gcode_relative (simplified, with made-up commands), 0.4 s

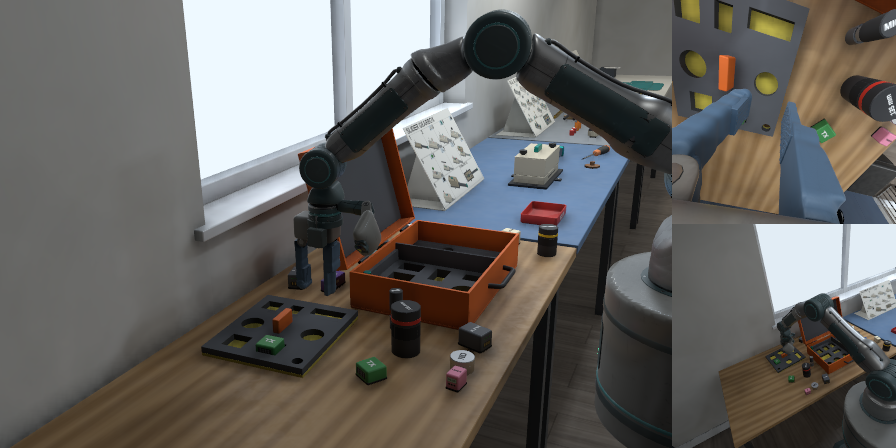R 645 234 135, 1 0 -100, -98 -18 -1, 41. Base. Camera -122 1194 685, 58 -75 -32, -80 -60 -3

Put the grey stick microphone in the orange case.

G91 G1 X-46.0 Y-82.3 Z0.3 A0.2 B-0.2 C-0.8 S40.6
